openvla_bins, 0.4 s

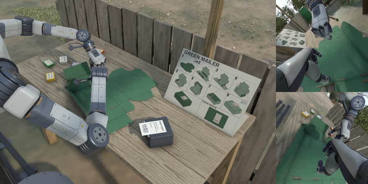R -218 -10 1342, 2 69 72, -33 -68 66, 19, tips 17 23 107, 17 70 108, 6 44 74, -10 40 66, -21 39 60. L -229 -106 1454, 3 78 62, -71 -42 56, 54, tips 15 1 124, 15 -94 126, 6 -43 75, -10 -40 66, -21 -39 59. Base. Camera 956, -1 -77 -64

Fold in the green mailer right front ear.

121 157 102 149 163 161 49 128 128 128 128 128 128 128 128 128 128 128 128 128 128 128 106 163 113 132 136 140 145 128 128 128 128 128 128 128 128 128 128 128 128 128 128 128 128 128 128
